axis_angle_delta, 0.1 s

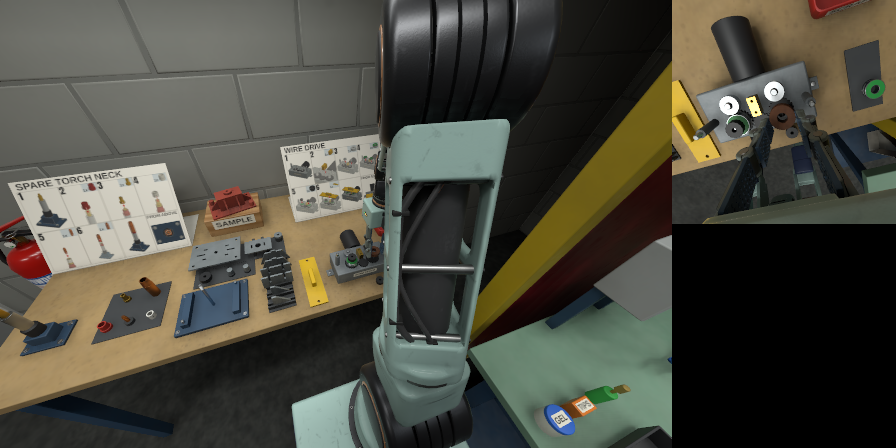R 403 -142 953, 0 0 -100, -2 -100 0, 36. Base. Camera 0 110 1478, 71 -22 -67, -29 -96 0

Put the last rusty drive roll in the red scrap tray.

position: 0.2 -0.2 2.7; rotation: -0.95 0.03 -0.31 0.1; gripper: 0.0
base: 0.0 0.0 0.0
